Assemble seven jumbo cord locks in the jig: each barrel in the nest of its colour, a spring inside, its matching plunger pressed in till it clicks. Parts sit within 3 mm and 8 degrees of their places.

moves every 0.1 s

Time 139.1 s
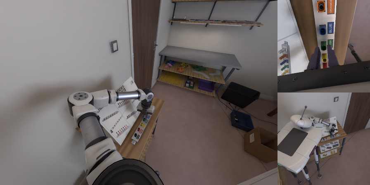C541 R510658353496599486595499468019e437574318

R498477500
R492465500
R484459500
R475456500500496500500
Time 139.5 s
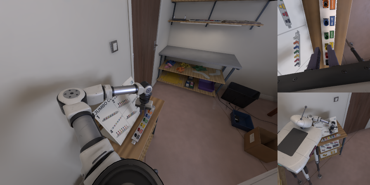C541 R505643353496599487595499468019e434566315

R469455499499491500500
R467456499500486499500
R466456500500483499500
R465457500500481500500e482480470
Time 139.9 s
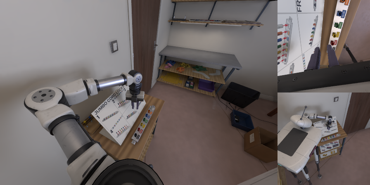C541 R491624353500599487599498489019e425556303

R464457500500481500500e485481471
R463459500500481500500e487481471
R461460501500480500500e489481471
R459463501501480501500e491483472
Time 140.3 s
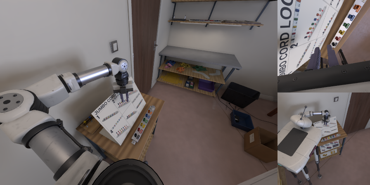C541 R475607354504599488598498518019e419548290

R457466503501481501500e493485474
R453471504500481500500
R450477506500481500500
R448487508500481500500
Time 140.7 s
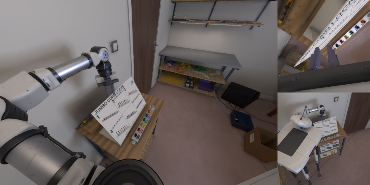C541 R455595356506599490590498544019e416543280

R447496508500481501500
R448509506501481501500
R451521503501481501500
R460534497500480501500
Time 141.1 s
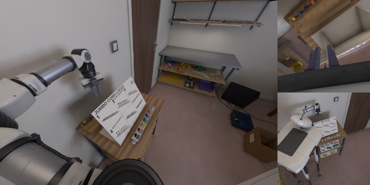C541 R436599358508599493576499565019e414545275

R470543492500480502500
R481549488501481502500
R487551487501481501500
R491552486500481501500
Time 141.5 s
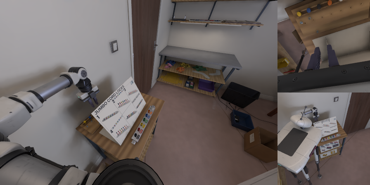C541 R426621353509600496551499586019e409552268

R493553486500481501500
R495554487500485501500
R495553489500489501500
R496551492500494501500
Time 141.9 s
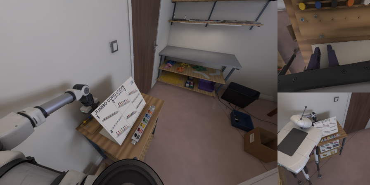C541 R424644348508600497533500595019e406561264

R498547494
R500539497
R500529499
R500516500
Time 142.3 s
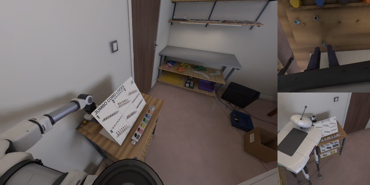C541 R424659347508600497532500595019e405569265

hold
hold
hold
hold
R500504500
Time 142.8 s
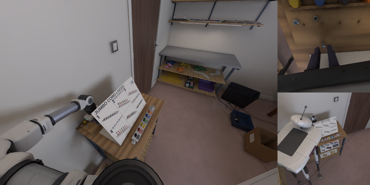C541 R424659347508600497532500595019e405570266

R500509499
R500511499
R499509500
R499506500
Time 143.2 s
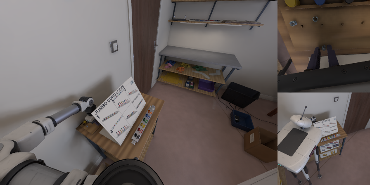C541 R424663347508600497532500595019e405572266

R500503500
hold
hold
R500501500500500500481
hold
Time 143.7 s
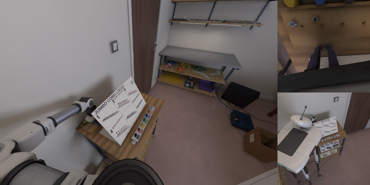C541 R424664347508600497532500595019e405572266

R500500500
hold
hold
hold
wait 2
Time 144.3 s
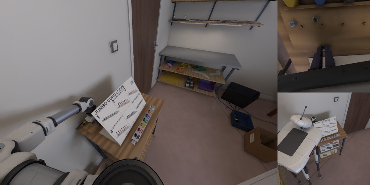C541 R424664347508600497532500595008e405572266

R500489500e500497498
R500476500e500489496
R500463500e500483493
R500454502e501478493
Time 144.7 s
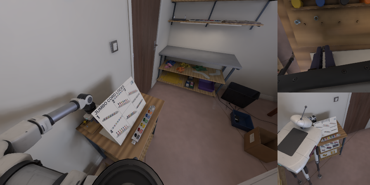C541 R424655347508600497532500595008e405568264

R501449503500504500500e503474496
R502445505500509500500
R504444507500513500500
R504445509500517499500
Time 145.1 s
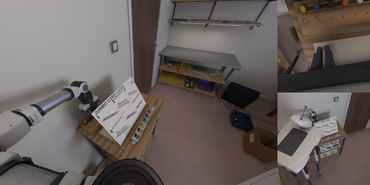C541 R424633349507600497543500590008e407557263

R505445510500519499500
R506446511500520500500
R510446510500520500500
R515448509500519500500
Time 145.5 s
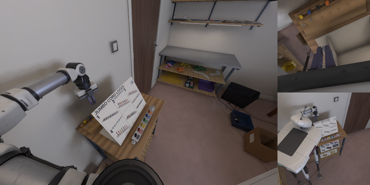C541 R427610353506600495567499574008e410548267

R525453505500519500500
R536461500500519500500
R546475494500519500500
R551489489499519500500e501504509
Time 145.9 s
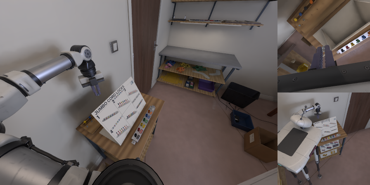C541 R441593353504600494585500553008e414540270

R553504488499519499500e496518513
R552515489500519499500e498517515
R549524490500519500500e501513517
R547531491500520500500
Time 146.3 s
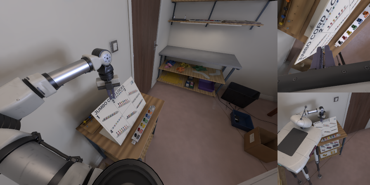C541 R463598348502600493596500527008e414546276

R543537494500520500500
R540540495500519499500
R537543496500519499500
R535544497500519500500
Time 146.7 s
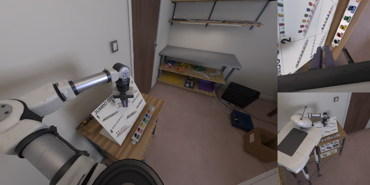C541 R480614345500600493600499498008e416553287

R534545497500519500500
R534546497501518500500
R533546497501515500500
R532546498500511500500
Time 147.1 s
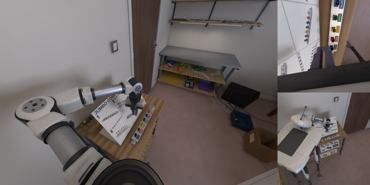C541 R492631344498600493597500475008e421562299

R528545498500506500500
R523544498
R514537499
R507528499
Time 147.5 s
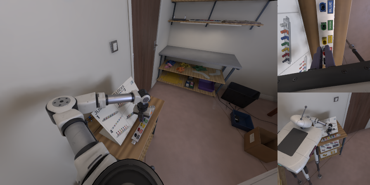C541 R504651343498600493595500468008e427571308

R502515500
R500505500
hold
hold
R500500500
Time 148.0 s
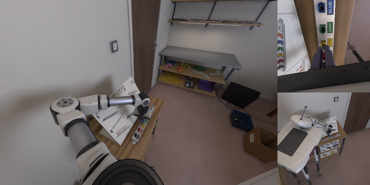C541 R505655343498600493595499468008e427574309

R500502500
R500503500
R500505500
R500506500e501506501
